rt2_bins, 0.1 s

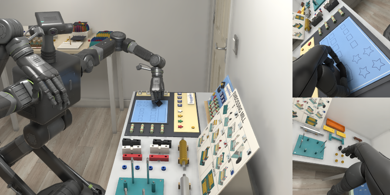R 425 -407 398, 0 0 -100, 100 0 0, 96, tips 15 -12 123, 21 106 124, 4 106 125, -13 107 122, -28 104 102. L 381 385 11, 0 1 -100, -38 93 0, 24, tips 16 -20 107, 16 -74 107, 6 -45 63, -10 -43 56, -22 -42 50. Base. Camera 1080 -1048 818, -42 80 -44, 89 45 -2

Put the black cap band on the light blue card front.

0 128 128 128 128 128 128 0 128 128 128 128 128 128 128 128 128 128 128 128 128 128 128 128 128 128 128 128 128 231 128 128 128 128 128 128 128 128 128 128 128 128 128 128 128 128 128 128
